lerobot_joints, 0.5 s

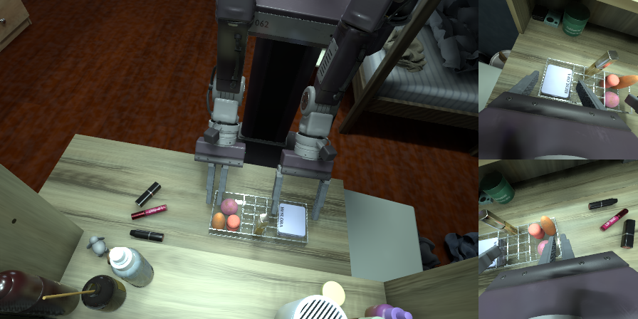R joints -5 69 111 3 -40 0, 539 -157 54, 64 2 -77, 3 -100 0, 14. L joints -26 69 103 33 -34 -7, 539 41 61, 64 2 -77, 3 -100 -1, 90. Torso joints 721. Camera 808 -117 652, -55 1 -83, -14 99 10
{"right_j1.pos": -4.7, "right_j2.pos": 69.4, "right_j3.pos": 111.0, "right_j4.pos": 3.1, "right_j5.pos": -40.4, "right_j6.pos": -0.1, "right_grip.pos": 13, "left_j1.pos": -26.1, "left_j2.pos": 69.4, "left_j3.pos": 103.3, "left_j4.pos": 33.1, "left_j5.pos": -33.7, "left_j6.pos": -6.8, "left_grip.pos": 82, "t1.pos": 721.0}

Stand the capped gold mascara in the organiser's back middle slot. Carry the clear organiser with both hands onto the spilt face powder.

{"right_j1.pos": -4.8, "right_j2.pos": 72.4, "right_j3.pos": 108.7, "right_j4.pos": 3.1, "right_j5.pos": -41.1, "right_j6.pos": 0.0, "right_grip.pos": 13, "left_j1.pos": -25.8, "left_j2.pos": 72.1, "left_j3.pos": 101.7, "left_j4.pos": 31.3, "left_j5.pos": -35.1, "left_j6.pos": -5.1, "left_grip.pos": 82, "t1.pos": 721.0}
